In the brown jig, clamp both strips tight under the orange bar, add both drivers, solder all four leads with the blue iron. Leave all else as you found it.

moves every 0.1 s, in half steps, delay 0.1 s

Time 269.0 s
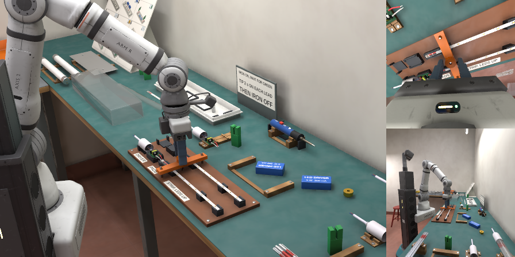C526 R479679578500600500521500402035e402569581

R500500500500466500500
R500500500500438500500
R500500500500410500500
R500500500500394500500
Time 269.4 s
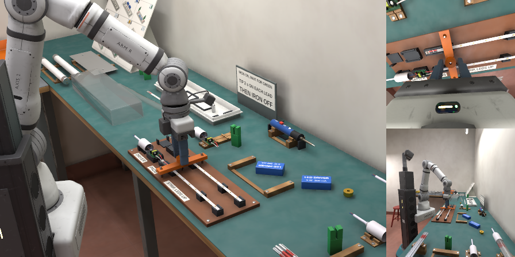C526 R479679578500600500544500410035e402569581

R500498500503388501500
R500498500503388501500
R500500500500388500500
R501500502500388500500
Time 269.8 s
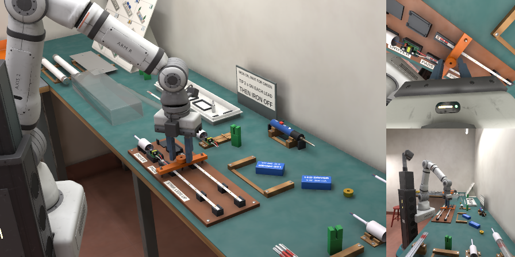C526 R479679578500600500595500469035e402569581

R501500502500388500500
R500500500502388499500
R498500501502388499500
R500500500501390502500
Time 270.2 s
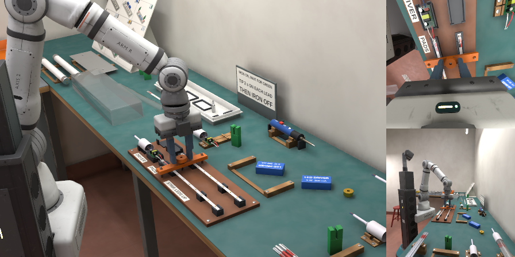C526 R479679578500600500587500549035e402569581

R500500500501388502500
R500500500500388500500
R499498498502388499500
R500500500500388500500
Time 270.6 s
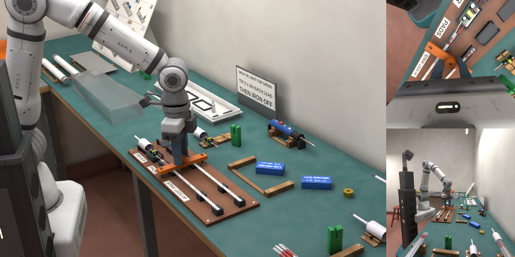C526 R479679578500600500524500597035e402569581

R500500500500388500500
R500500500500388500500
R500500500500388500500
R500500500500388500500
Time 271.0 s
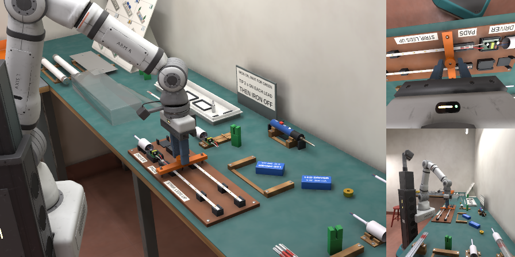C526 R479679578500600500445500583035e402569581

R500500500501388502500
R500500500503390501500
R500500500502390499500
R500498500500388500500
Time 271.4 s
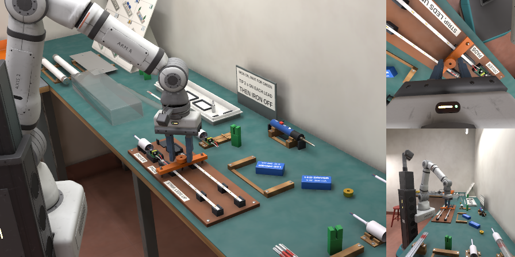C526 R479679578500600500401500517035e402569581

R500498500500388500500
R500500500502388499500
R500500500502388499500
R500500500500400500500
